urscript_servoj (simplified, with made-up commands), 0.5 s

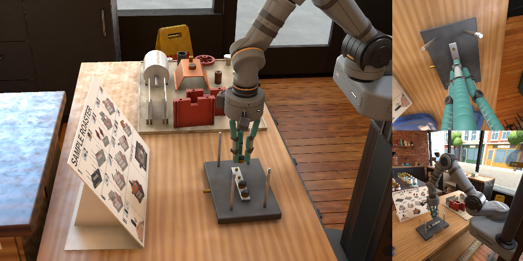R joints -52 38 37 112 -10 37 62, 493 203 116, -2 -1 -100, -85 -53 2, 21. Torso joints 869. Base. Camera 740 1237 877, -10 -83 -54, -99 11 2
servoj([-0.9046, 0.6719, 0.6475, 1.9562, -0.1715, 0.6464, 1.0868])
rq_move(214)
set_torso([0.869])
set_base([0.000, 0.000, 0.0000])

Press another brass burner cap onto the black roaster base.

servoj([-0.9188, 0.6906, 0.7543, 1.9617, -0.1227, 0.5031, 1.1109])
rq_move(231)
